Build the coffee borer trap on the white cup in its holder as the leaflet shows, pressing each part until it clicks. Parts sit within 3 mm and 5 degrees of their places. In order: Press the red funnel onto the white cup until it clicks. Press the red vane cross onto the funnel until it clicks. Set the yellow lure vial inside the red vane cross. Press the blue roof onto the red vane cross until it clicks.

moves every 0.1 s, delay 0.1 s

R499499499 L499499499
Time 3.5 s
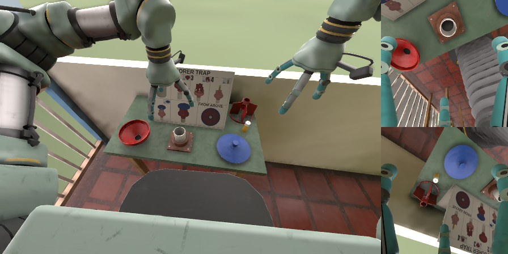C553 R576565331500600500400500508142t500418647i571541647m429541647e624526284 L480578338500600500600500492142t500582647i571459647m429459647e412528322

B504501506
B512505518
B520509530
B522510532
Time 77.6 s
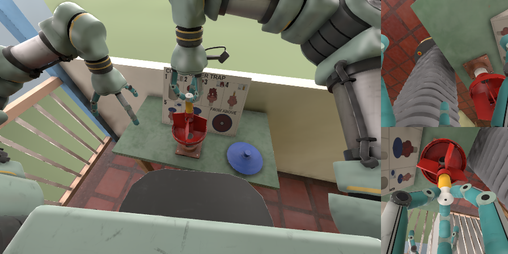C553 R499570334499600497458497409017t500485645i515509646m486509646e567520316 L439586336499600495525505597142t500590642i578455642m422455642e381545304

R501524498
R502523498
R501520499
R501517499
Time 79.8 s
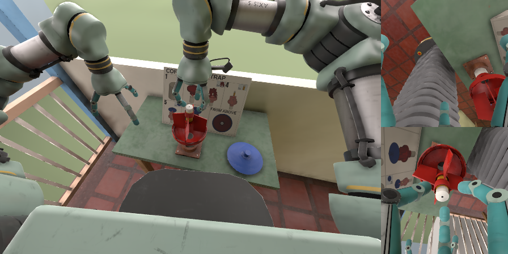C553 R504574333499600497458497409047t500469646i527516646m472516647e571524317 L439586336499600495525505597142t500590642i578455642m422455642e382545304

R566506481
R567520481
R564531482500500499500
R561537483
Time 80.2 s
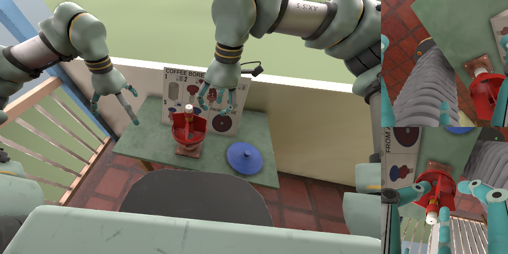C553 R523576328499600498458498409048t500468646i527516646m472516647e589525311 L439586336499600496525505597142t500590642i578455642m422455642e381545304

R558542484
R557544485501500499500
R555547485
R554549485
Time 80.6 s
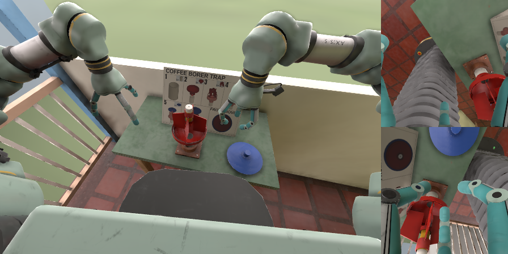C553 R541589323500600499458499409048t500468646i527516646m472516647e606533304 L439586336499600495525505597142t500590642i578455642m422455642e381545304

R552551485
R549553486
R543554488501500500500
R535554490
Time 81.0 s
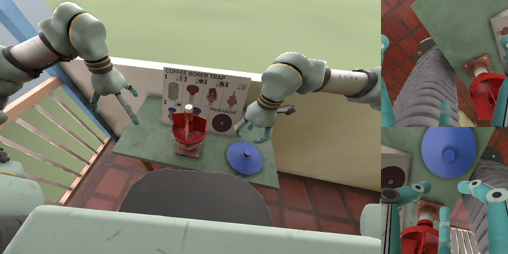C553 R556604319500600499458499409048t500468646i527516646m472516647e620543294 L439586336499600495525505597142t500590642i578455642m422455642e381545304

R525550492
R516545494
R508537497
R504529498
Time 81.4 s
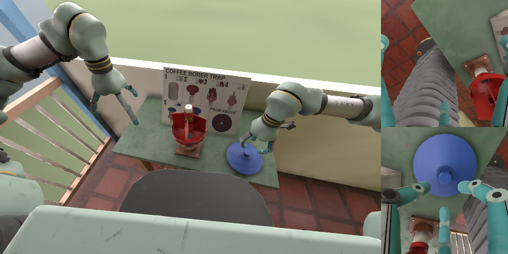C553 R564620317500600500458500409048t500468646i527516646m472516647e627553287 L439586336499600495525505597142t500590642i578455642m422455642e381545304

R501518499
hold
R500503499
hold
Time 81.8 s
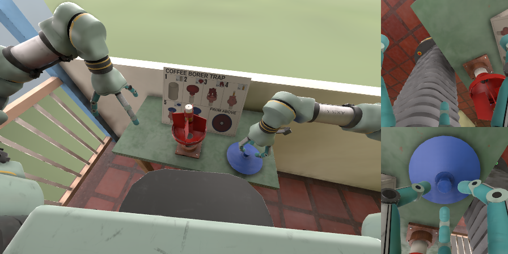C553 R565626317500600500458500409048t500468646i527516646m472516647e627557286 L439586336499600495525505597142t500590642i578455642m422455642e381545304

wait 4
R499498499
hold
hold
R499506499
R499513499
R499522499
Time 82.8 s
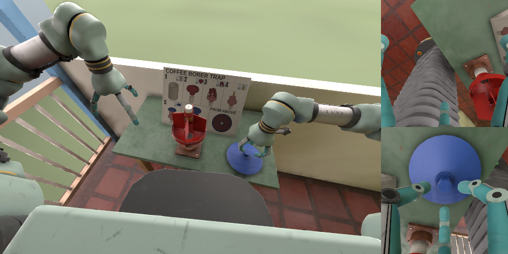C553 R564627317500600500458500409048t500468646i527516646m472516647e627557286 L439586336499600495525505597142t500590642i578455642m422455642e381545304

R499526499
R500526499
R500522499
R500514499
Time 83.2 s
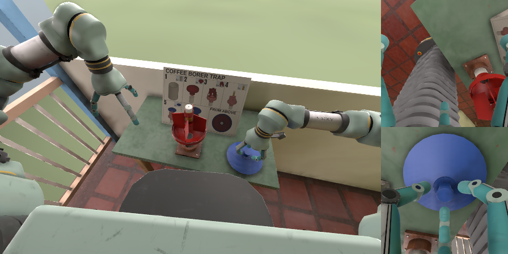C553 R564635317500600500458500409048t500468646i527516646m472516647e626562287 L439586336499600495525505597142t500590642i578455642m422455642e381545304

hold
hold
hold
hold
Rt500507500i493496500m507496500
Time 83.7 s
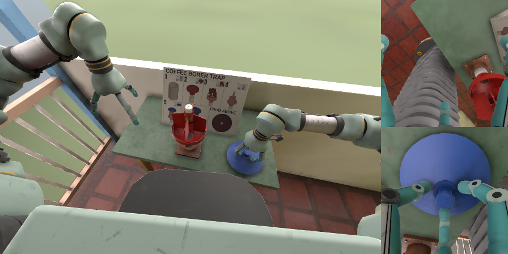C553 R564637317500600500458500409048t500468646i527516646m472516647e626564287 L439586336499600495525505597142t500590642i578455642m422455642e381545304

Rt500511500i490494500m510494500
Rt500511500i490494500m510494500
Rt500511500i490494500m510494500
Rt500504499i495497498m505497498
